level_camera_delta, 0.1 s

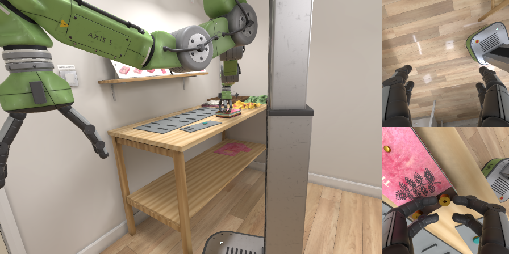R 215 282 1408, -11 99 -3, 21 0 -98, 25, tips 19 -21 131, 18 20 131, -18 20 130, -18 -20 131. L -243 129 327, 0 100 0, 80 0 61, 126, tips 18 74 147, 18 -74 147, -18 -74 147, -18 74 147. Base. Camera 324, -2 25 97, 100 7 0

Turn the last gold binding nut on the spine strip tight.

R498502499500500500499i500500500m500500500r500500500 L500500500 B500500500
